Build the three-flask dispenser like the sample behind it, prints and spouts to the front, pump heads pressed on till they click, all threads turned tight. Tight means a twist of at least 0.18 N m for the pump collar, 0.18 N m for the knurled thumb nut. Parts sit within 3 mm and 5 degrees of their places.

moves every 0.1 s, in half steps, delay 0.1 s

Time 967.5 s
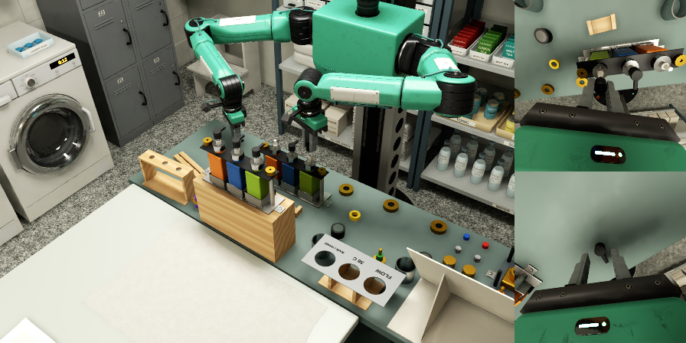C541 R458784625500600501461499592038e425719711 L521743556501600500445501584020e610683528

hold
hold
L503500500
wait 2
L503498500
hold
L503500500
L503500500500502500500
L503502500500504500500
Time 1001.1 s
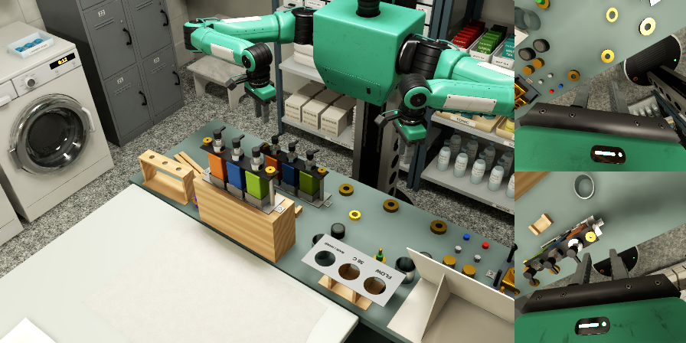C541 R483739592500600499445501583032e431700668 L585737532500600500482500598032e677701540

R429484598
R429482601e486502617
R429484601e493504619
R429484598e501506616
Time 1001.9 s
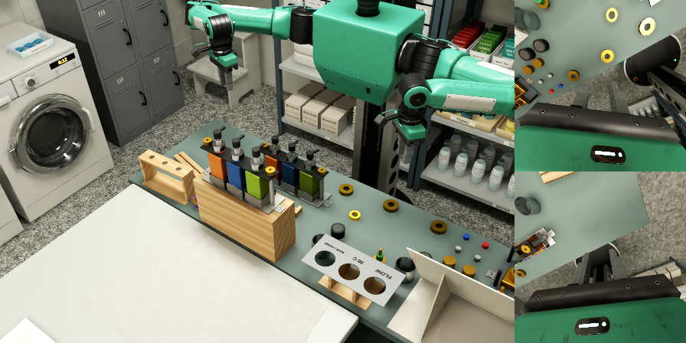C541 R451733635500600499445500583032e427705724 L585737533500600500482500598032e677701540

R467520547501500502540
R481522528501500502540
R492516513500500500540
R498508504500500500540
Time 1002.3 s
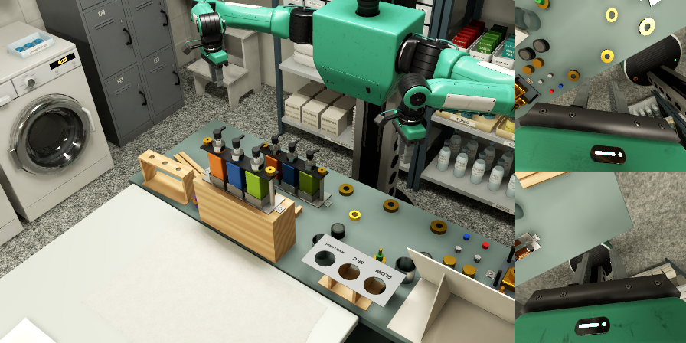C541 R445737644500600500444500583032e430707733 L585737533500600500482500598032e677701540

R501502502500500500540
R501500502500500500540
R501498502500500500531
R501498502
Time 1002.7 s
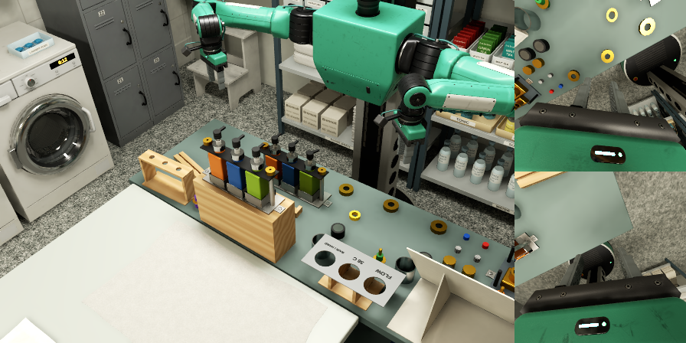C541 R444738644500600500444500583071e430707733 L585737533500600500482500598032e677701540

hold
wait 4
R503498500
hold
R503498500
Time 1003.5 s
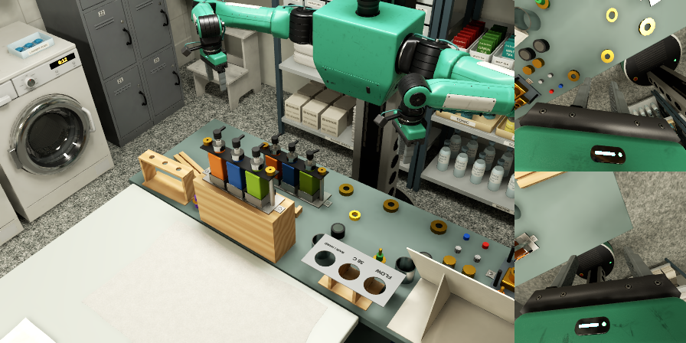C541 R444738644500600500444500583080e430707732 L585737533500600500482500598032e677701540

hold
hold
L490498507500500500506
L476498512
L452498519
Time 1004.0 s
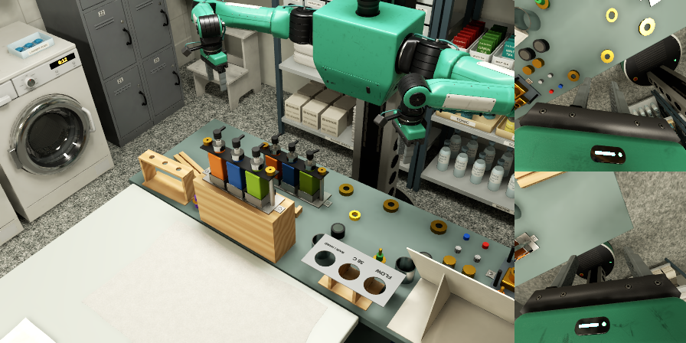C541 R445738644500600500444500583080e430707732 L585737533500600500482500598038e676700539

L429500527
L406500536
L394498540e392464461
L387498544
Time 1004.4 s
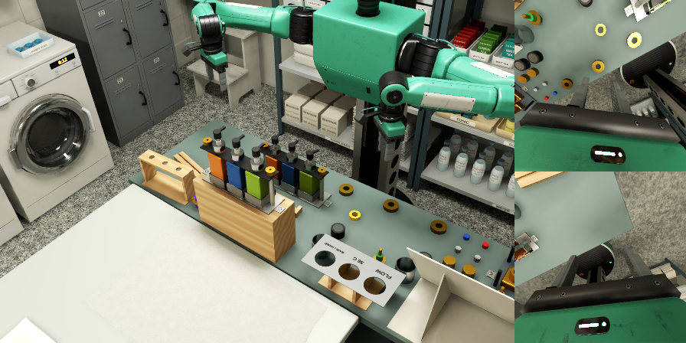C541 R445738644500600500444500583080e430707732 L570737538500600500482500598038e663697532

L387498544
L387500544
L388500542
L395502539e383482496
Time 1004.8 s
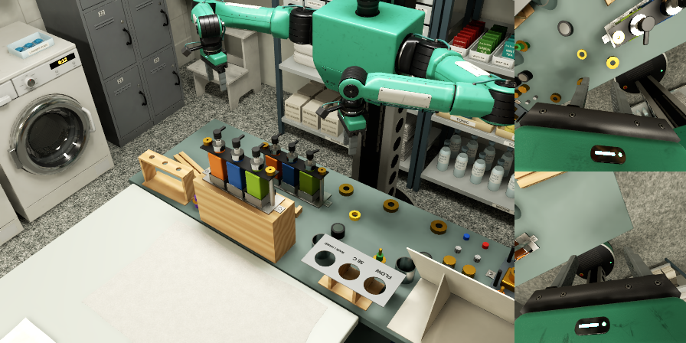C541 R444738644500600500444500583080e430707732 L546737547500600500482500598038e637690526

L407506535e399486502
L427512529e417496504
L447520522e439506503
L472522512
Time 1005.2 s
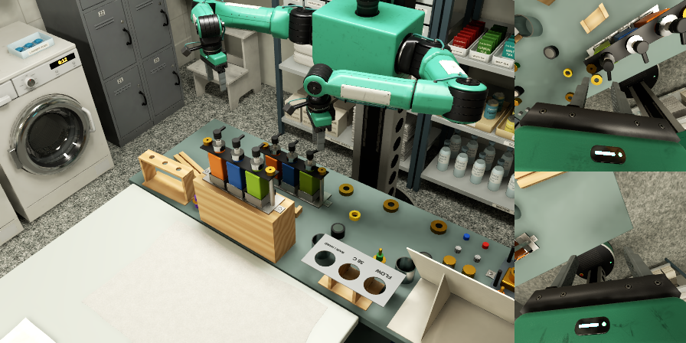C541 R444738644500600500444500583080e430707732 L526739555501600500482500598038e615687526

L489518505
hold
L503502500
hold
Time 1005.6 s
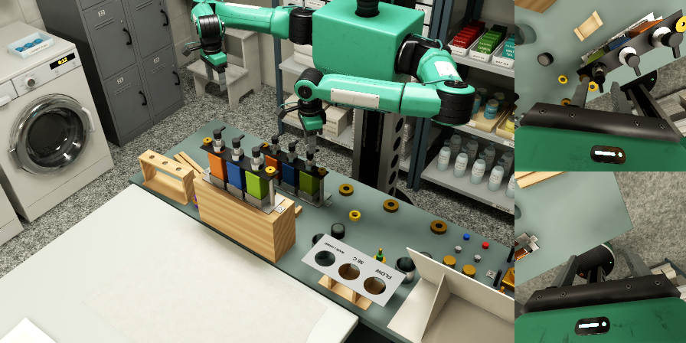C541 R444738644500600500444500583080e430708732 L521743556500600500482500598038e610689526

hold
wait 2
L504498499
L506498498
hold
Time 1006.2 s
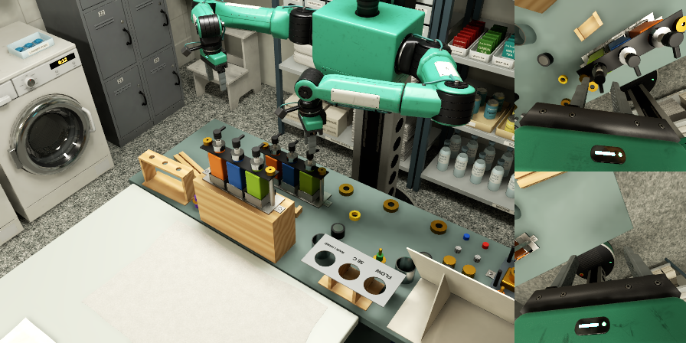C541 R444738644500600500444500583080e430708732 L521743556500600500482500598038e610689526

hold
hold
L503512500
L503526500500498500500
L503532500
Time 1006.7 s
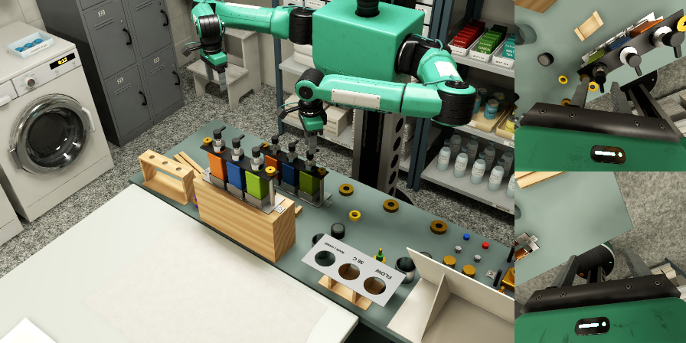C541 R444738644500600500444500583080e430708732 L521744556500600500482500598038e610689526

L502530499
L503522500
L503512500
L503504500
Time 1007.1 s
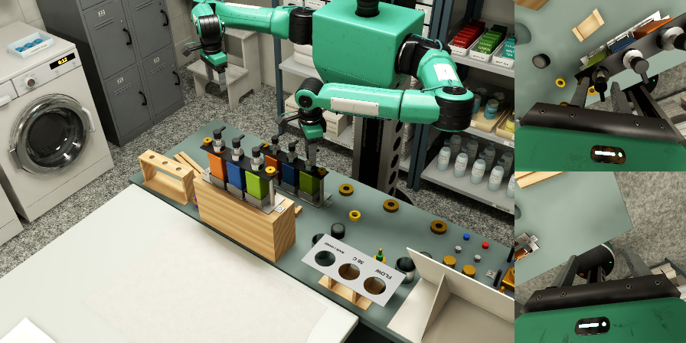C541 R444738644500600500444500583080e430708732 L521750556500600500481500598038e610693525

hold
hold
L503498500500500500479
hold
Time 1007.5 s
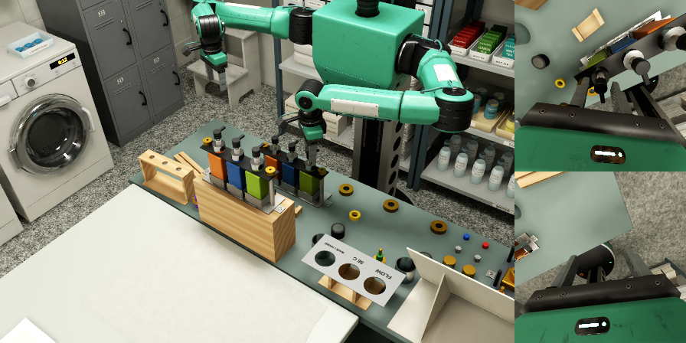C541 R444738644500600500444500583080e430708732 L521751556500600500481500598038e610693525

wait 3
L503498500500500500496
hold
hold
L503498500500492503500
L503498500500486503500
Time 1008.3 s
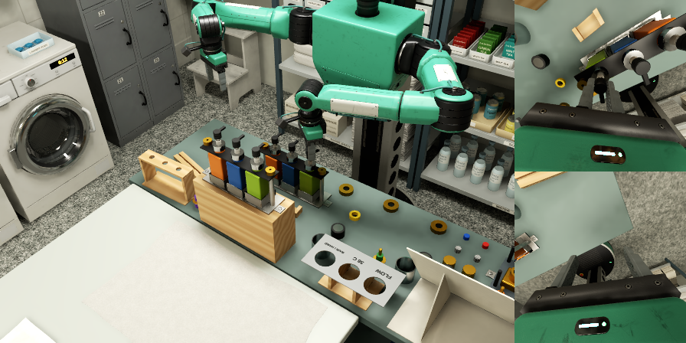C541 R444738644500600500444500583080e430708732 L521751556500600500480500598021e610693525

L504498502500482500500
L503498500500482500500
L503498500500482500500
L503498500500482500500
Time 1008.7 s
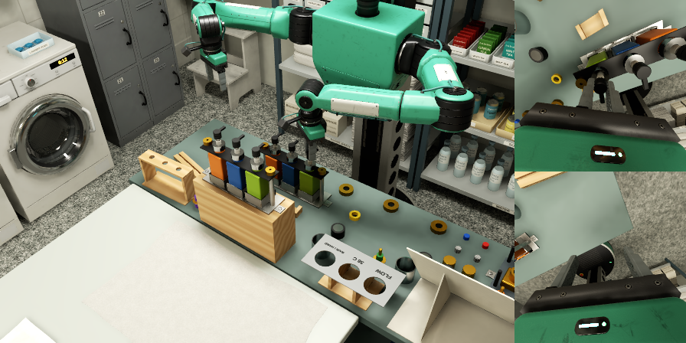C541 R444738644500600500444500583080e430708732 L521751556500600500468500595021e610693525

L503498500500486500500
L503498500500492500500
L503498500500494500500
L503498500500494500500
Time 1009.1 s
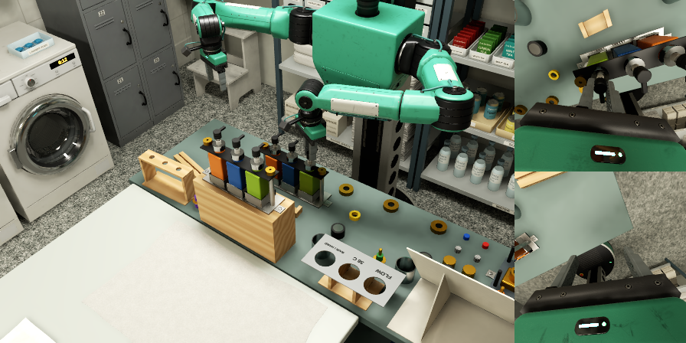C541 R444738644500600500444500583080e430708732 L521751556500600500460500592021e610692525

L503498500500494500500
L503498500500494500500
L503498500500494500500
L503498500500494500500
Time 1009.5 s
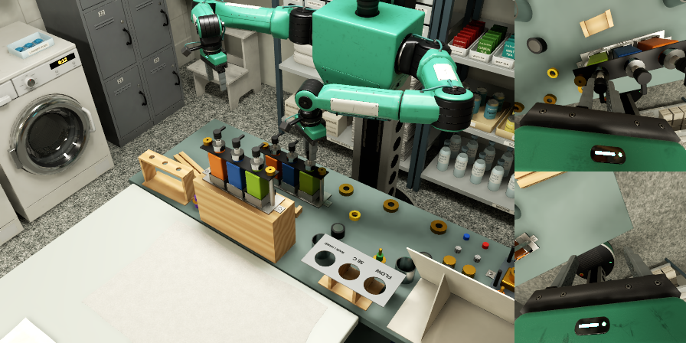C541 R444738644500600500444500583080e430708732 L521751556500600500456500590021e610692525

L503498500500494500500
L503498500500492500500
L503498500500492500500
L503498500498494501500
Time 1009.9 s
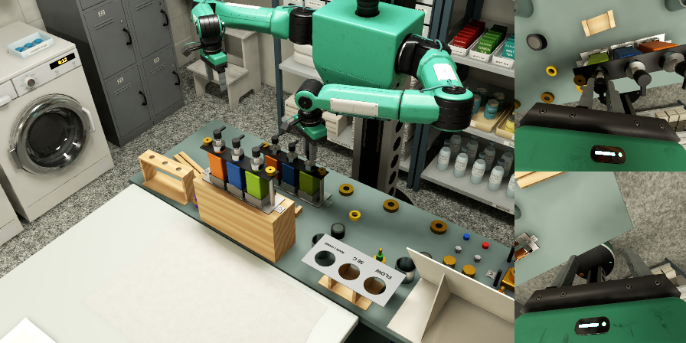C541 R444738644500600500444500583080e430708732 L521751556500600500452500588021e610692525

L503498500498490501500e498494501
L504498499500486500500
L503498500500488500500
L503498500
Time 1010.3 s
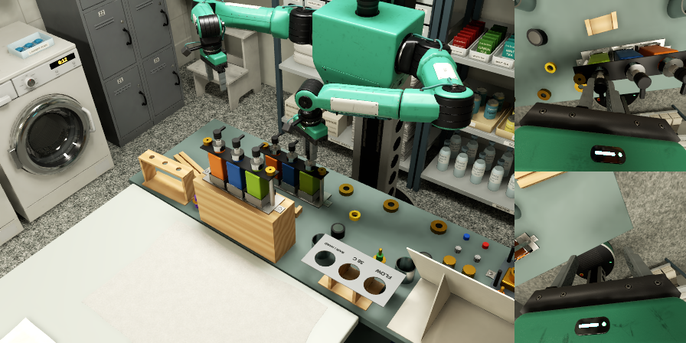C541 R444738644500600500444500583080e430707732 L521751556500600500445500584021e610691526

hold
hold
L503496500
L503494500
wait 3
L503498500501500502511
hold
L504498502500500500500
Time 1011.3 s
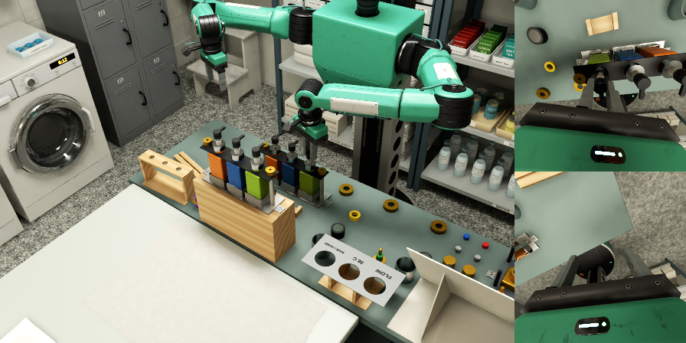C541 R444738644500600500444500583080e430707732 L521751556500600500444500583022e610691526

hold
L503496500
L503484500
L506470498
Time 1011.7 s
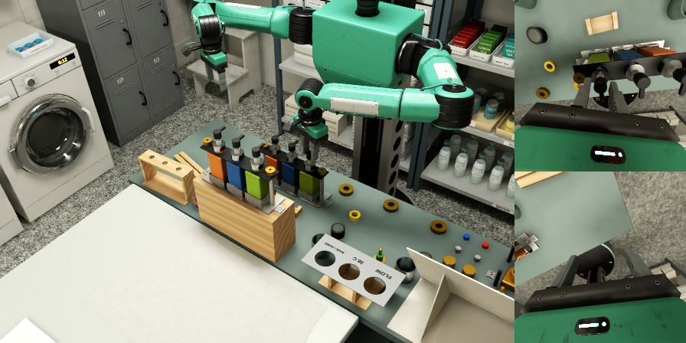C541 R444738644500600500444500583080e430707733 L521751556500600500444500583032e610691526

L526452492
L549440483
L584448471
L612464461e618496501
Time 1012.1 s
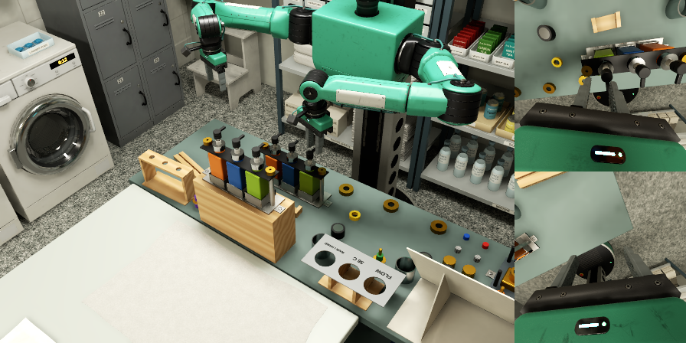C541 R444738644500600500444500583080e430707732 L528740553500600499445500583032e621687526

L627476455
L626476456
L624478458502500499500
L624478458
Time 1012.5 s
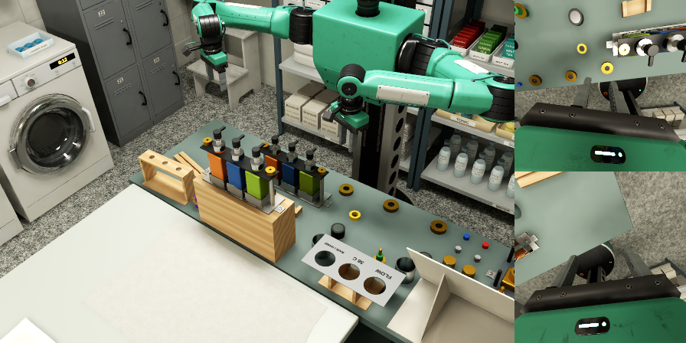C541 R445738644500600500444500583080e430707733 L551735545499600500444500583032e642689527

L620484458e618526537
L615492462
L593506469
L569520476500500500540
